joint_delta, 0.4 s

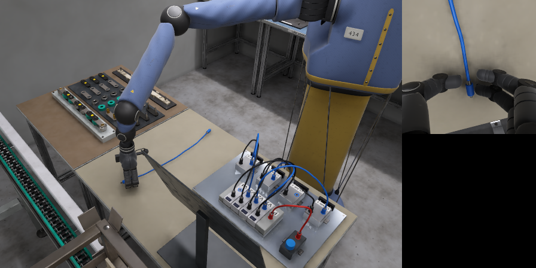R joints 82 66 -116 66 -55 7 56, 709 -824 5, 6 -4 -100, 79 61 2, 23, tips 0 -24 158, 15 22 160, -15 22 160. Torso joints 871. Base. Camera 1529 -246 1087, -73 -23 -65, -31 95 2

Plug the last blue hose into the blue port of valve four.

R500500500500500500500489t500505500i500494500m500494500 B500500500
